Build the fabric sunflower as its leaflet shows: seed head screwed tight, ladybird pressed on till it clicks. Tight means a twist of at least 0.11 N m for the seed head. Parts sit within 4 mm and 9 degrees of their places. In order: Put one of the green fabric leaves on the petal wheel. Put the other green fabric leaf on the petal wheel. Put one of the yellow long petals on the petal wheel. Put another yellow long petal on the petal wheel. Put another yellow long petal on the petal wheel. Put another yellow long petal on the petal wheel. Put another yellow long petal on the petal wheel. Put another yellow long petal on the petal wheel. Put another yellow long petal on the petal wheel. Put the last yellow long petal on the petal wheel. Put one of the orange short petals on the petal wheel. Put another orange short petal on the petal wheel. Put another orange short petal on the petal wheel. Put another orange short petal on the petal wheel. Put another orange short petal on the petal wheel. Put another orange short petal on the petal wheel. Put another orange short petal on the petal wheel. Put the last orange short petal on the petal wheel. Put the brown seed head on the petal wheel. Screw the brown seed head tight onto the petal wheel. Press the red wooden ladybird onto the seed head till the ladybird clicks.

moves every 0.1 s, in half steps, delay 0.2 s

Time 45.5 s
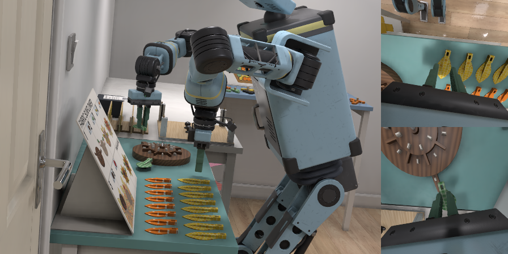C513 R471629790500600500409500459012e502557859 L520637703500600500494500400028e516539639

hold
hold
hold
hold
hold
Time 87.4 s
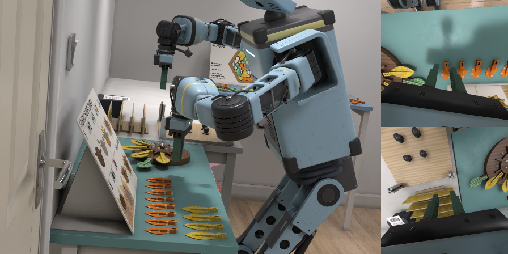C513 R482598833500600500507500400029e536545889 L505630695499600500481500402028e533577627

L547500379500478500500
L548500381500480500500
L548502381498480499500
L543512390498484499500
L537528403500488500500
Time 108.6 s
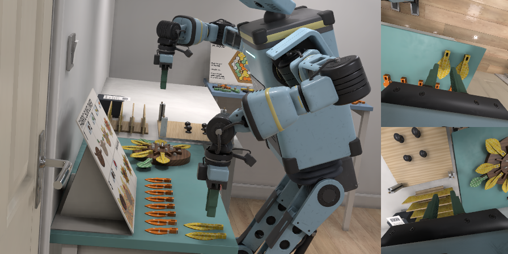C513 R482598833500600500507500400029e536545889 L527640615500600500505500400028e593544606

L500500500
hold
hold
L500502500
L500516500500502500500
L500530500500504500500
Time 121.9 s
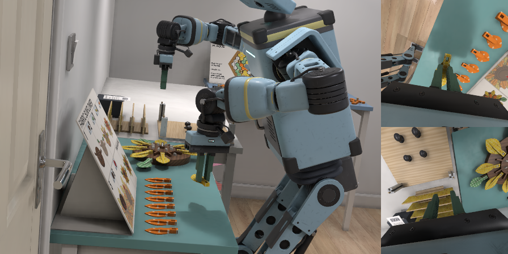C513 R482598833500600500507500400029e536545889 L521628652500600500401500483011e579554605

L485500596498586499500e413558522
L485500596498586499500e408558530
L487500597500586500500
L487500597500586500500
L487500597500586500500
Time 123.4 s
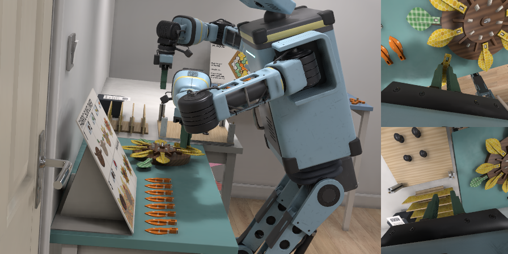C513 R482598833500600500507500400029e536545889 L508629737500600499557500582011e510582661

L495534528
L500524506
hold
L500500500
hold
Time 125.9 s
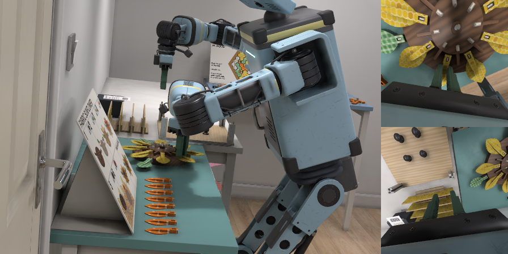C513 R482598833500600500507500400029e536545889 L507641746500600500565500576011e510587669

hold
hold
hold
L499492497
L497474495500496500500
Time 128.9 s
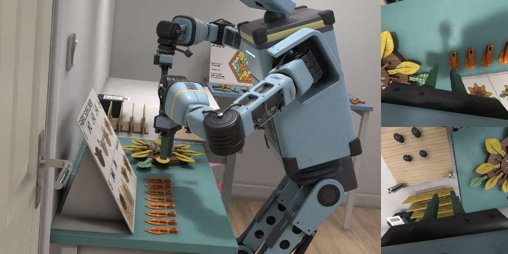C513 R482598833500600500507500400029e536545889 L494632702500600500481500402028e532590636

L491538476500476500500
L497536491
L501520498
L500504500499500502500
hold
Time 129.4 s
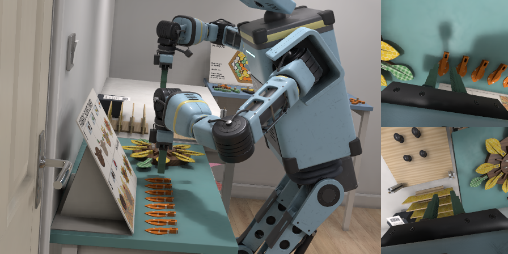C513 R482598833500600500507500400029e536545889 L492640696501600500505500400028e536593634

hold
hold
L499516502500502500500e498498499
L497530503
L497530501500502500500
L499522502
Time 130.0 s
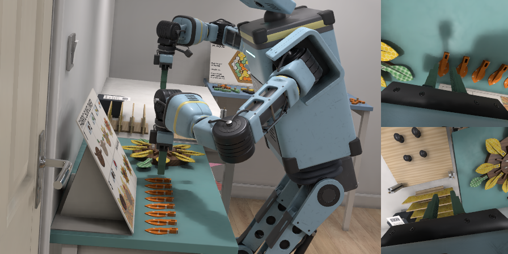C513 R482598833500600500507500400029e536545889 L492642697500600500504500400028e537593633

L500512500
hold
hold
L502500501500500500478
hold
hold
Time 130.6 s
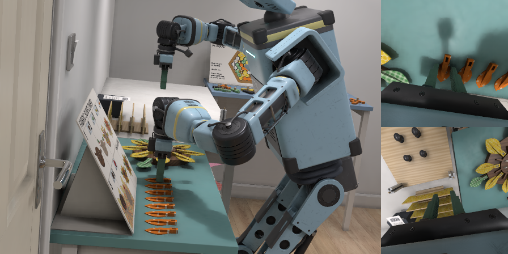C513 R482598833500600500507500400029e536545889 L492646697500600500503500400028e537594634

hold
L500496500
L500476500
L499452502500494500500
L497430520500472500500
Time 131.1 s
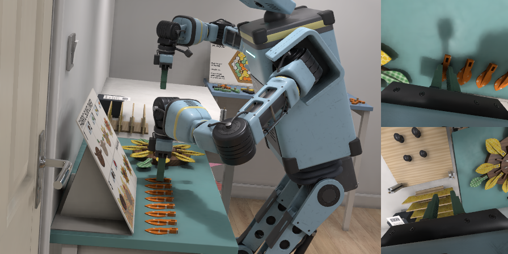C513 R482598833500600500507500400029e536545889 L492646697500600500503500400011e537594634

L494420544501448498500e450472523
L492440569501434498500e431454536
L490466587501428498500e428460552
L488486593500426500500e436476565
L487496595500426500500e448494575
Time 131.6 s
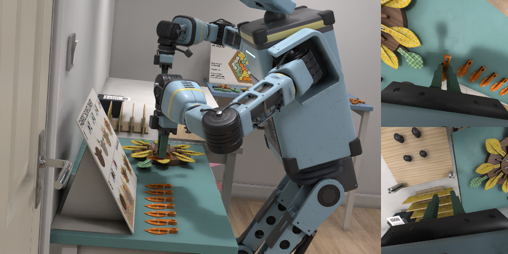C513 R482598833499600500507500400029e536545889 L490629708500600500543500410011e523585642

L489500597502426501500e453494579
L488502599502430501500e459500585
L487506597502444501500e468510589
L489514589502462501500e479514583
L494522561500480500500
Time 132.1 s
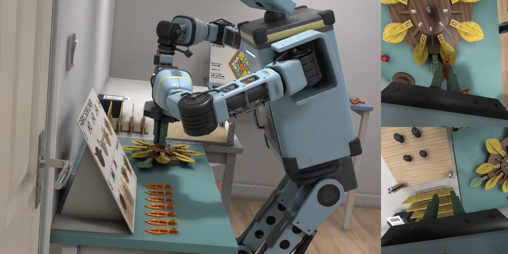C513 R482598833500600500507500400029e536545889 L487628735500600500590500456011e510585665

L496524532
L497518514
hold
hold
hold
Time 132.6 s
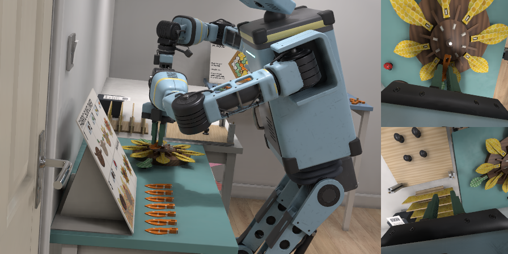C513 R482598833500600500507500400029e536545889 L486633747500600499595500469011e509587674

hold
L501502498
L499506497
L498510499
L498512499
L500512500
L500512500
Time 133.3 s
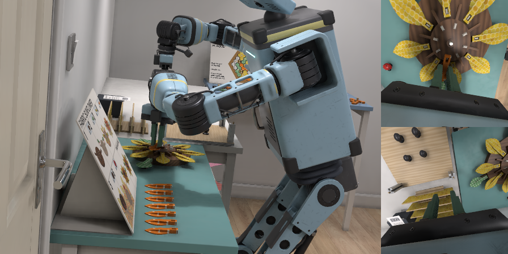C513 R482598833500600500507500400029e536545889 L485634747500600500595500469011e509588674

L500512500
L500512500
L498512499
L498508499
hold
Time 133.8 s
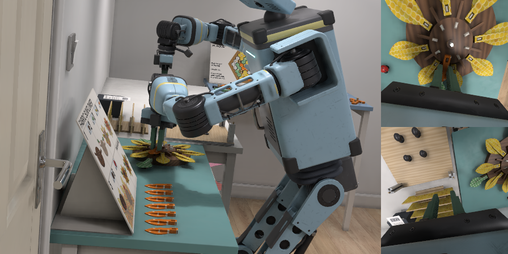C513 R482598833500600500507500400029e536545889 L485637747500600500595500468011e510589674

hold
L498500499
hold
hold
hold
L500500500500500500500
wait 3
L500500500500500500517
hold
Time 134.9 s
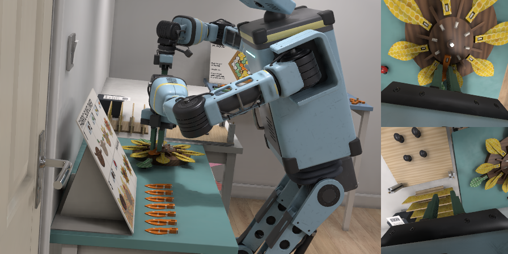C513 R482598833500600500507500400029e536545889 L485638747500600500595499468011e510589674

hold
hold
hold
L501488492
L503470480
L504464451501516503500
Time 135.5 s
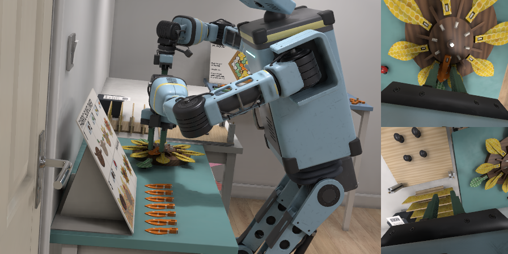C513 R482598833500600500507500400029e536545889 L486638746501600500595499468028e510589673

L509470415501540503500
L513482391500556500500
L515492385498564499500e535468394
L514498387498570499500e543466396
L514500389498572499500e552468401
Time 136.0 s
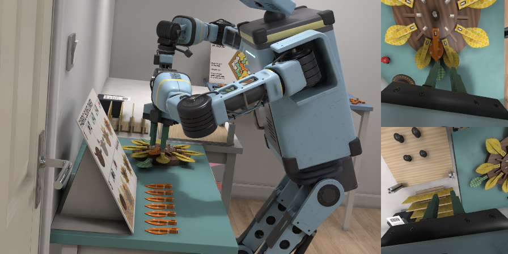C513 R482598833500600500507500400029e536545889 L488630726499600500580501440028e516583651

L515502387499570497500e558468408
L513500386500568500500
L513512392500556500500
L511530404498542499500
L508540433498526499500
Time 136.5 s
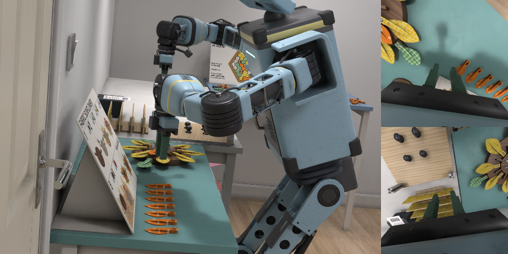C513 R482598833500600500507500400029e536545889 L491631695499600501527501404028e533575626

L504542470
L501530492
L498514499
hold
hold
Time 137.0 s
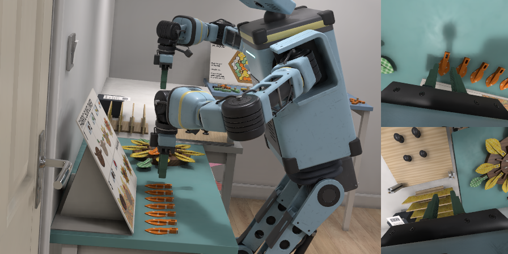C513 R482598833500600500507500400029e536545889 L493639683500600500512500401028e540576622

hold
L500516500500502500500
L500534500
L500536500500502500500
L500526500
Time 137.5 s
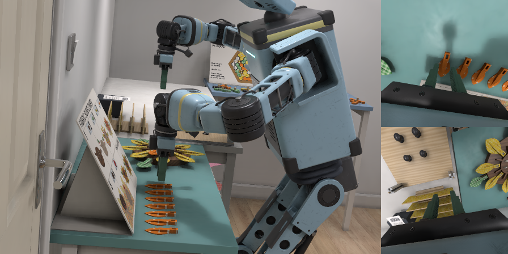C513 R482598833500600500507500400029e536545889 L493643683500600500511500401028e540577622

L500514500
hold
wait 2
L500500500500500500478
hold
hold
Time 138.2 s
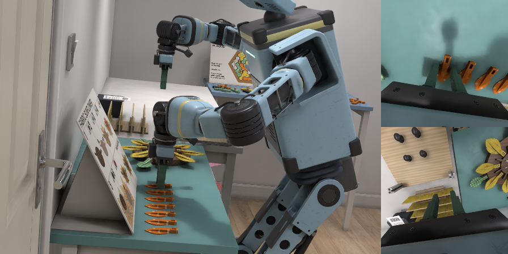C513 R482598833500600500507500400029e536545889 L493647683500600500510500401028e540579623

hold
hold
hold
L500486500
L500462500e496478494
L497436514500496500500
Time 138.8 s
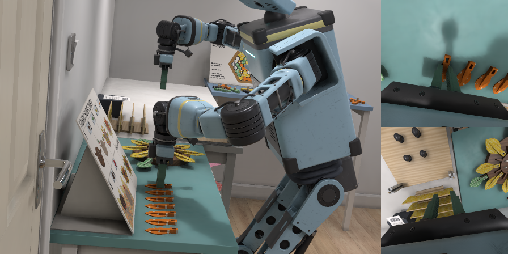C513 R482598833500600500507500400029e536545889 L493647683500600500510500401011e540578623

L494418538500490500500
L485428569501488498500
L479456594501484498500
L476482610500482500500e420514581
L474494616500482500500e424514590
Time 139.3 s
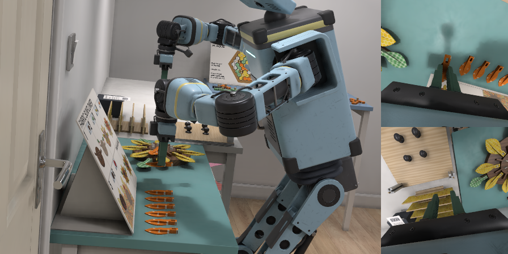C513 R483598833500600500507500400029e536545889 L490630694500600500518500402011e529575630

L473500618500482500500
L476500616500480500500
L476500616500482500500
L474500616502484501500
L475504612502486501500e467502605
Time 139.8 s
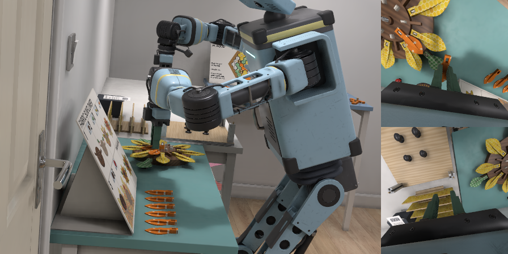C513 R482598833500600500507500400029e536545889 L484628726500600499535499406011e511579658

L478510604501490503500e475498599
L481518582501494503500
L488526549
L493522521
L498512506
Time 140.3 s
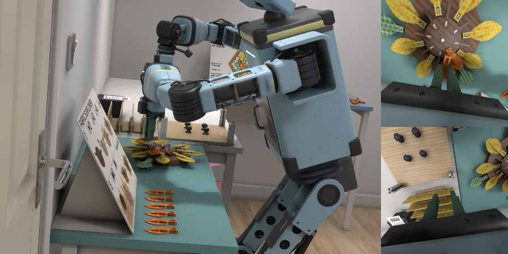C513 R482598833500600500507500400029e536545889 L478630751500600500544500410011e505580679

hold
L500500500
hold
hold
hold
L500502500
